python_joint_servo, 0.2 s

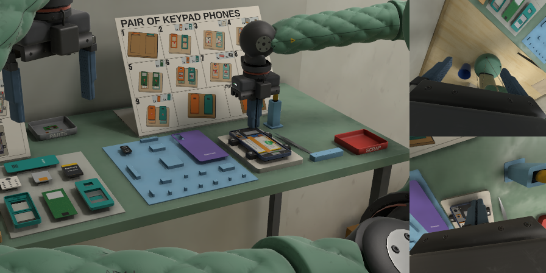R joints 118 62 -114 119 -79 85 -104, 657 -329 39, -1 0 -100, -39 -92 1, 2. L joints 120 65 -83 120 -61 112 -118, 550 327 302, 0 0 -100, 0 -100 0, 110. Torso joints 489. Camera -111 798 604, 58 -71 -41, -77 -64 3
right.servo_j([2.054, 1.090, -1.996, 2.079, -1.375, 1.478, -1.812])
right.gripper.move(0.002)
left.servo_j([2.086, 1.128, -1.440, 2.095, -1.057, 1.953, -2.058])
left.gripper.move(0.110)
torso.move(0.489)

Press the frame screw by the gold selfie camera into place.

right.gripper.move(0.006)
